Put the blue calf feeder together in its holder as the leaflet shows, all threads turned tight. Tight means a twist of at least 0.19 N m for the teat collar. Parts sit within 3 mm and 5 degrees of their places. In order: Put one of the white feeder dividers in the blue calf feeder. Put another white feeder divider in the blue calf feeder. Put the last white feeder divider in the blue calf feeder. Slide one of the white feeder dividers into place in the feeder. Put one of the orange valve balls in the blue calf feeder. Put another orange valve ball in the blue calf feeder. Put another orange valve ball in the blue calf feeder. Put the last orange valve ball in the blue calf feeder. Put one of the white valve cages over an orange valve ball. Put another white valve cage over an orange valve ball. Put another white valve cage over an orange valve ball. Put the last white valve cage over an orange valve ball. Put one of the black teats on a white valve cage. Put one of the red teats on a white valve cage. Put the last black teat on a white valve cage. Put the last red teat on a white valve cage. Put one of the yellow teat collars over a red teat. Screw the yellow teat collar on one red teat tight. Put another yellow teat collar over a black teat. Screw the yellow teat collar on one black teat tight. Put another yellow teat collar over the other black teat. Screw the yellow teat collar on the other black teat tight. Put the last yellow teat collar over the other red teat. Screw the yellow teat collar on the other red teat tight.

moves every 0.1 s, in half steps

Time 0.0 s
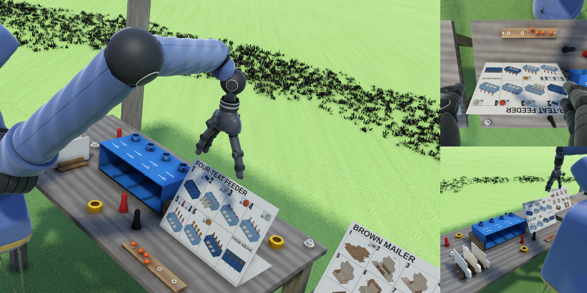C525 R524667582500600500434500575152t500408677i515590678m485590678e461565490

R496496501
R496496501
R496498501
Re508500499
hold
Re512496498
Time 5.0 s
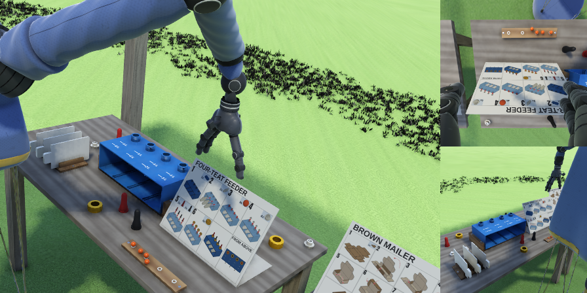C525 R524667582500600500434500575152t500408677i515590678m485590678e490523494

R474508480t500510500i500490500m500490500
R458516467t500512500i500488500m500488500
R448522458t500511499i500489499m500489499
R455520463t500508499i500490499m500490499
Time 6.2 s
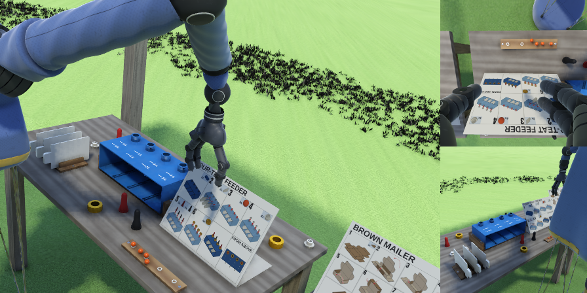C525 R512674572500600500434500575090t500438677i515550678m485550678e489527484

R494494499t500510500i500488500m500488500
Rt500510500i500488500m500488500
Rt500510500i500495500m500495500
R496496501t500512500i500495500m500495500
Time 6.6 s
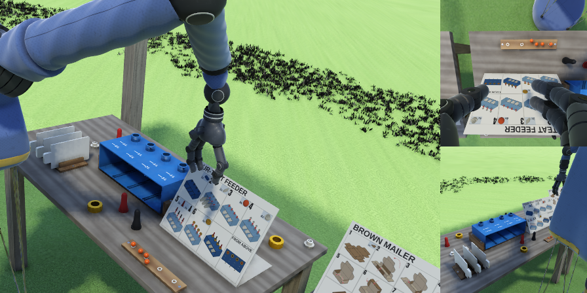C525 R512673572500600500434500575065t500450677i515537678m485537678e489527483

Rt500512500
Rt500503500i500499500m500499500
Rt500508498i500492498m500492498
Rt500505500i500499500m500499500
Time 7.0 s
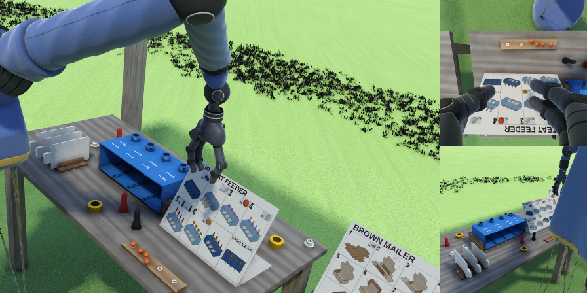C525 R512673572500600500434500575052t500459676i515534678m485534678e489527483

Rt500510498i500494499m500494499
R498496498t500501501i500503501m500503501
R497496496500502500500
R499496494
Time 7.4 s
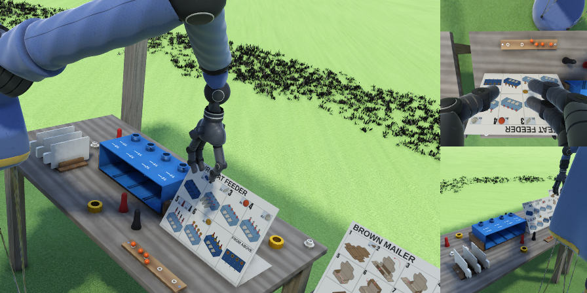C525 R512673572500600500435500576045t500465676i515533678m485533678e488527483

R499496492500502498500t500499500
R501496492502504498500
R500496490502504500500
R500498488500504500500
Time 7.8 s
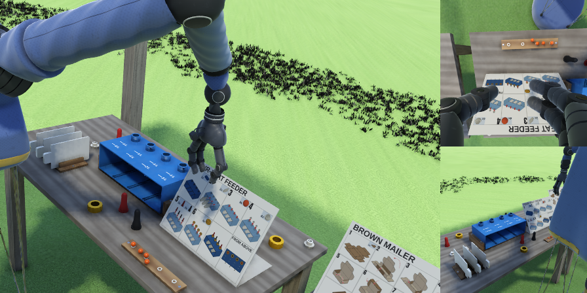C525 R513673570500600501437499577048t500464676i515534678m485534678e488528480

R502498486500506500500
R502498486502506500500e494508479
R501498484502506500500
R501496482502506500500
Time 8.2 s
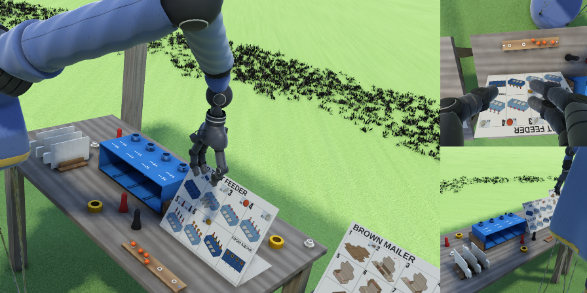C525 R514673566500600502440499580048t500464676i515534678m485534678e486529476

R501498480502506500500
R501500480502508500500e494512475
R501500480502508500500e494512475
R500502478502508500500e493516471
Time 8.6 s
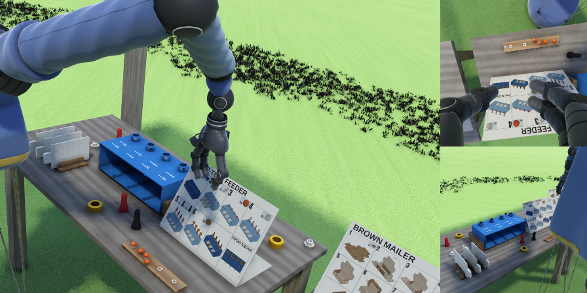C525 R515674562500600504445497583048t500464676i515534678m485534678e484531470

R500502478502510500500e490520467
R500504476502510502500e490522467
R500504478504510501500e490522465
R498506476504510501500
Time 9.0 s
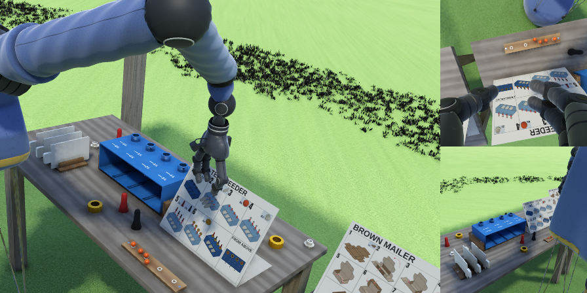C525 R516675557500600506450495586048t500464676i515534678m485534678e482535462

R496506476502510502500
R496508478502510502500
R494510479504512501500
R492512479504512501500
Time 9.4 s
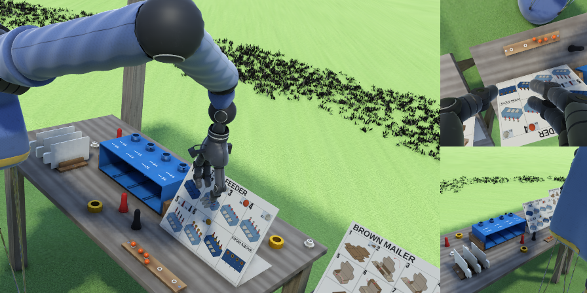C525 R515677551499600509458491591048t500464676i515534678m485534678e479541454

R490514479505510503500e488530468
R491516483505510503500e491534469
R489516486505510503500e490540465
R488518488505510503500
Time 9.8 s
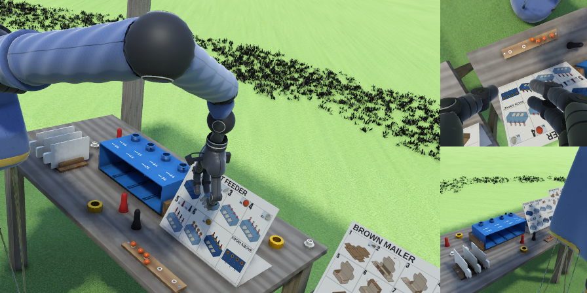C525 R514681548497599513465487593048t500464676i515534678m485534678e476548447

R486520488505512503500
R484522493507512505500e490550467
R483524495507510505500e490556465
R483524497507508505500e491556469
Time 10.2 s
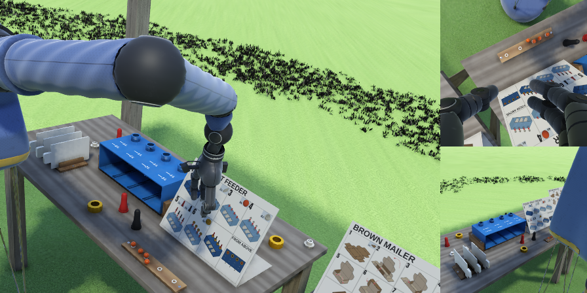C525 R512686546495598518474482595048t500464676i515534678m485534678e474557440

R480526501505510505500e493554473
R479528508505510505500e496556476
R478528512507508507500e497558480
R476528514507508507500e497558484
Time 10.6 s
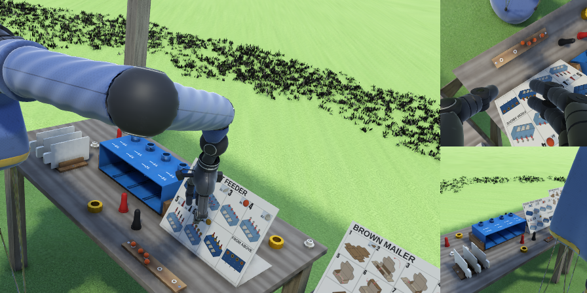C525 R507693547492597524482475595048t500464676i515534678m485534678e473569435

R474530517507508507500e498558488
R471532521507506507500e498560488
R472530525507506507500e498558490
R471528529506504509500e506558499
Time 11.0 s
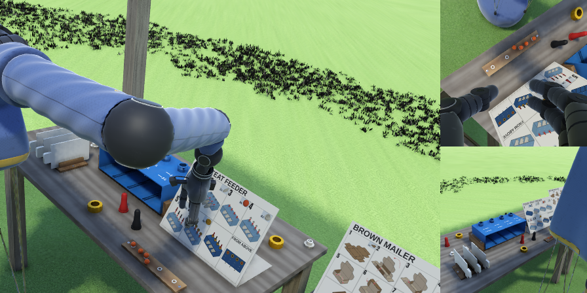C525 R502701551488595529489469594048t500464676i515534678m485534678e473582432

R467528534506504509500e508558499
R466528538507504507500e505558503
R467528544507504507500
R465526547508502509500
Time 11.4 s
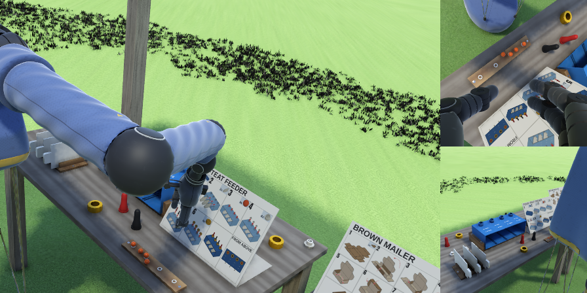C525 R495708560483592534494464593048t500464676i515534678m485534678e474596433

R464522549508500509500
R463522553505500507500e513554518
R463520555505500507500e516552524
R460518560506498509500e519552529
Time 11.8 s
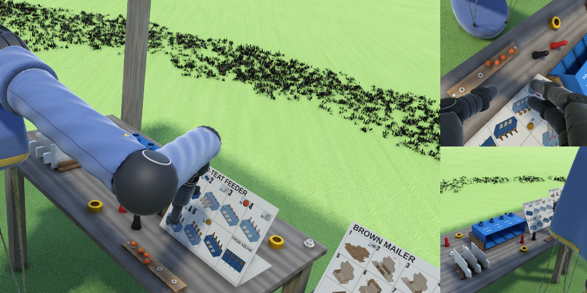C525 R488713571477589539496459591048t500464676i515534678m485534678e478609438

R458518560506498509500e517550527
R458514562505498507500e520544533
R456512562505496505500e521546537
R458508562505494505500e521542539
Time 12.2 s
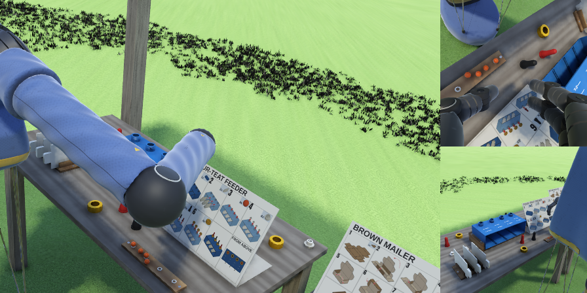C525 R479717585471586542497456590048t500464676i515534678m485534678e482620446

R454508565503494506500e526536544
R454504565503494506500e526532546
R454502565503494506500e525532548
R454502563503494506500e525528550
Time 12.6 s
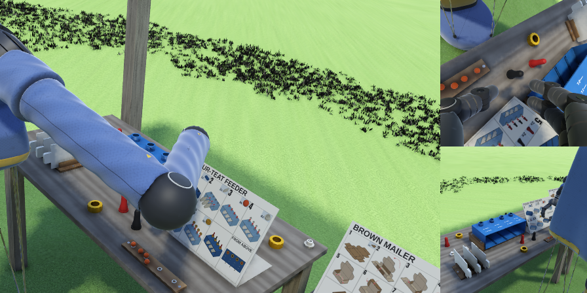C525 R470719599465584542495453588048t500464676i515534678m485534678e489629457

R454500561503492504500e525524552
R453498559502490502500e526522556
R455496559500490502500e528516558
R455494557500492502500e527514560
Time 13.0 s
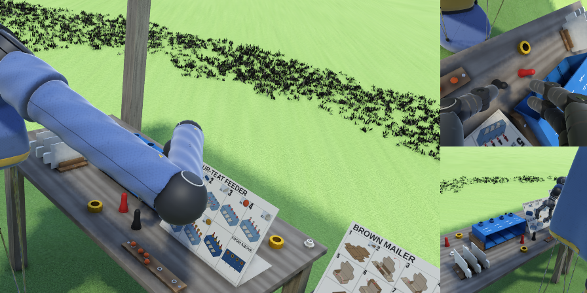C525 R460719612460582541490452587048t500464676i515534678m485534678e495634471

R457494554500490500500e526508558
R454492551500490500500e527502562
R456492548500490500500e525500565
R457492546500490498500e525496563
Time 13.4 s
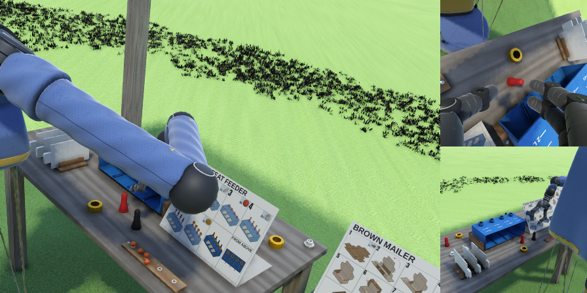C525 R451718623457582537483452586048t500464676i515534678m485534678e501636485

R461492543498490498500e525492565
R462492541497490496500e523490565
R462490537497488496500e522486565
R463490533497488496500e521480563
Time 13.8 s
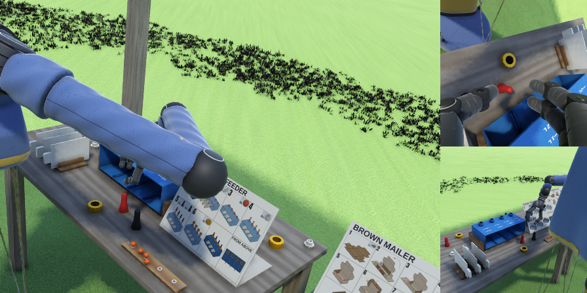C525 R443717632456584532475454585048t500464676i515534678m485534678e506634501

R467492532497490494500e521476561
R469492530497490494500e519476562
R470492526497490492500e517474560
R474494523495490493500e515472562
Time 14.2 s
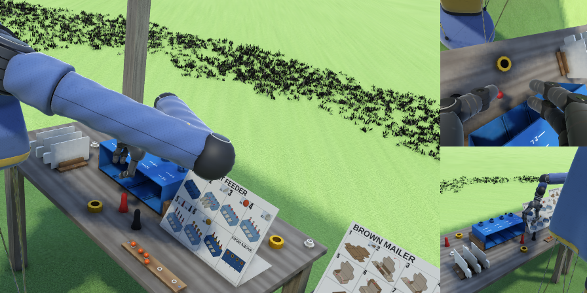C525 R436716638457586527467457584048t500464676i515534678m485534678e511628516

R477494520495490493500e513470561
R479494518496492490500e512466555
R480494516496492490500e511460553
R484492513494490491500e510462555
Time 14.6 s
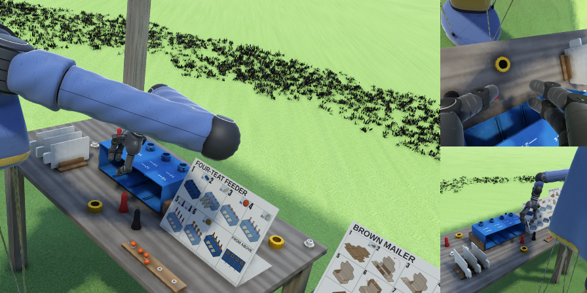C525 R432715642461590522459462583048t500464676i515534678m485534678e513621530

R488494512494492491500e507462552
R490494512494492491500e505462552
R492494510494492491500e504460548
R493496505496494489500e502458546
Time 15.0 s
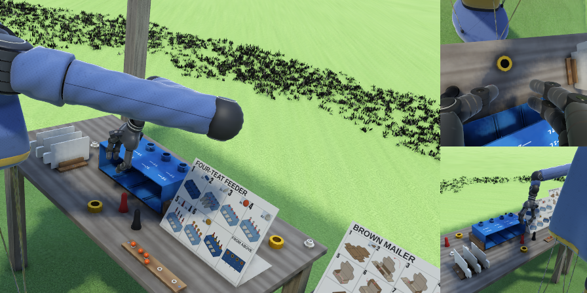C525 R431715644465592516452468582048t500464676i515534678m485534678e515612542

R495494505496494489500e501458542
R499494504496494489500e499462541
R501496506494494489500e501458538
R503496504494494491500e497456541
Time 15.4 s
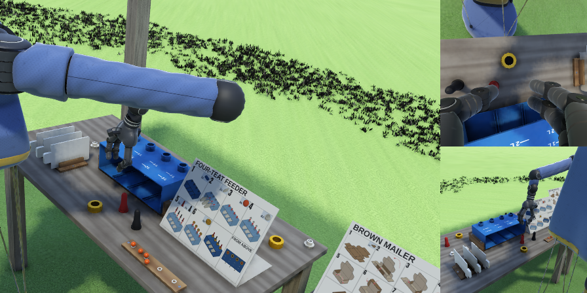C525 R431714645473596511445475580048t500464676i515534678m485534678e514603552

R505494503496494490500e496460535
R504494501496496489500e496460533
R506494501496496489500e496460533
R508494501496496490500
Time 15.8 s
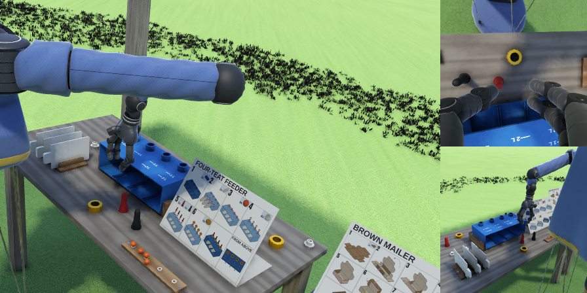C525 R433714646480598508441482579048t500464676i515534678m485534678e513594561

R508494501496496490500e494464525
R508496499496496490500e493462528
R508492501496496490500e492466526
R510492500496498490500e494468521
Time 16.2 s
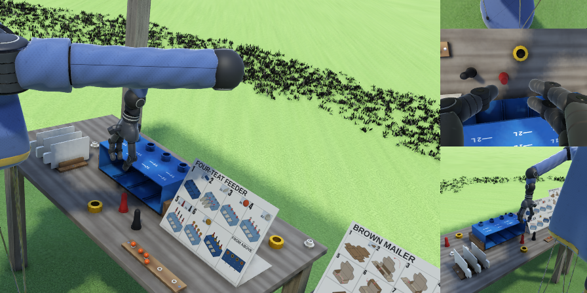C525 R435713646486599505438487577048t500464676i515534678m485534678e512586567

R510494498496498490500e493474519
R508494499497498492500e493474517
R510494498497498492500e495472515
R510492498499498492500e494474513
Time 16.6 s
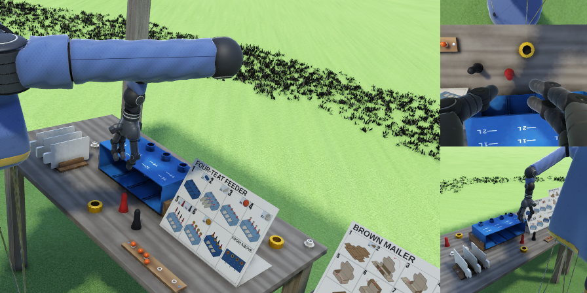C525 R439712645492600502436493576048t500464676i515534678m485534678e510579571

R506494501499498492500e494482513
R506494499e492486512
R506494499497500494500e495486509
R506494499e495488507
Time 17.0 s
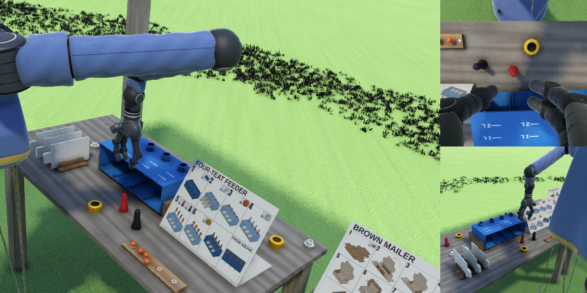C525 R441711645496600501435497576048t500464676i515534678m485534678e509575575

R504496499499498496500e497490505
R504494499499498496500e497490505
R502496500e498494500
R500498500500500498500
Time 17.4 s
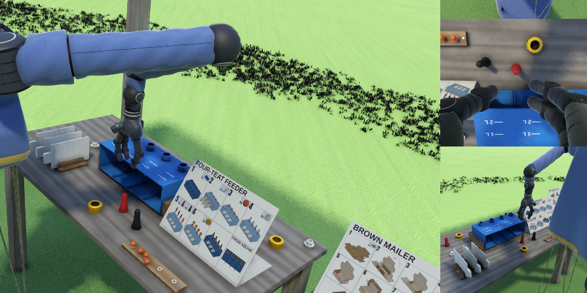C525 R443711645499600500434499575048t500464676i515534678m485534678e508573576

R498496500500500498500
R498496500
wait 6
R498498500
hold
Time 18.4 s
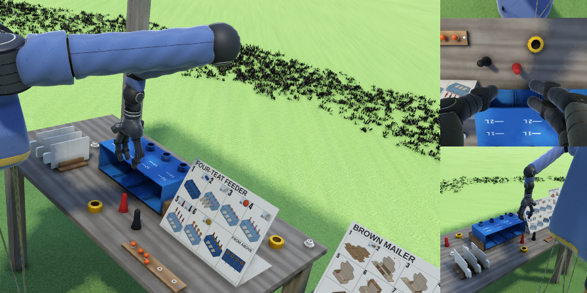C525 R443711645500600500434500575048t500464676i515534678m485534678e507572577

hold
R496498501
R496496501
R496486501
R496478501
R494484503
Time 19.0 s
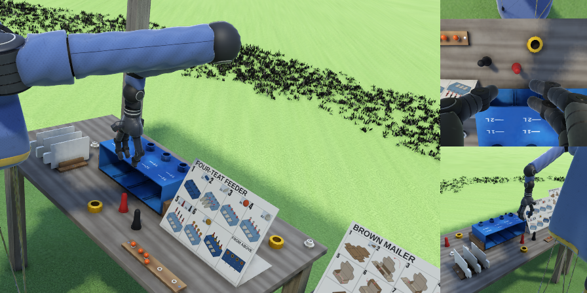C525 R443708645500600500434500575048t500464676i515534678m485534678e507571576

R491502506
R491538508
R495570505e501552518
R494584503e501564518
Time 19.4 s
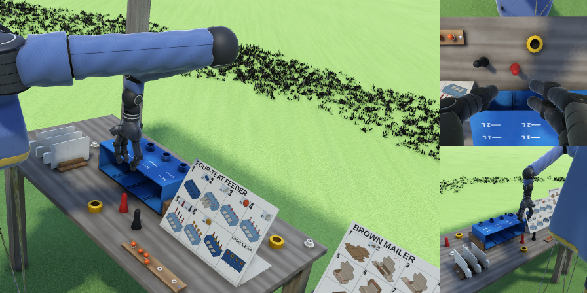C525 R442716646500600500434500575048t500464676i515534678m485534678e507577580

R496584503e499566518
R496586499e502570510
R496578499e501564506
R496560499e501550504
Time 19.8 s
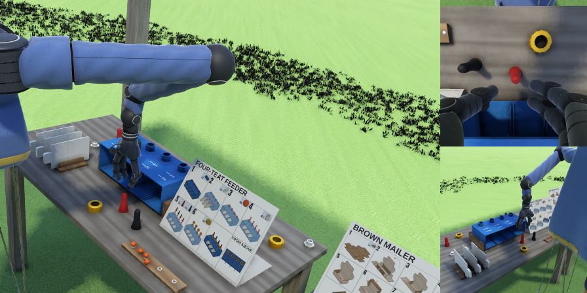C525 R442735646500600499434500575048t500464676i515534678m485534678e507591583

R496534501
R496514501
hold
R498498500
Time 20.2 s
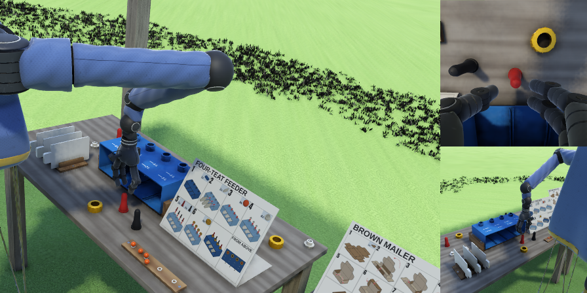C525 R442740646500600500434500575048t500464676i515534678m485534678e506594584

hold
hold
hold
R496508499
R494520499
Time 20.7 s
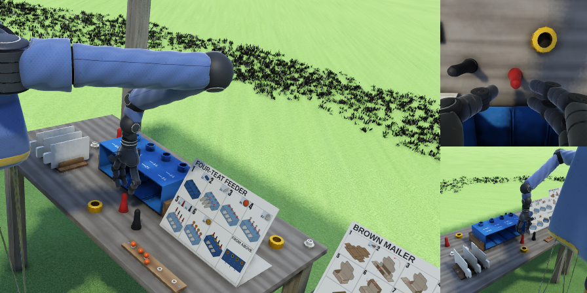C525 R441742646500600500434500575048t500464676i515534678m485534678e506595584

R494538499
R496550501e493538509
R496558501
R496558503
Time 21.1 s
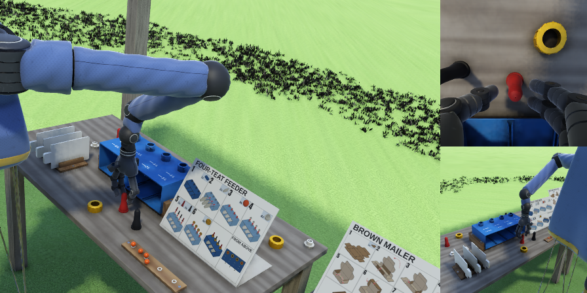C525 R441753646500600500434500575048t500464676i515534678m485534678e505603586

R498552500
R498542498
R496528499
R496516501e498508502
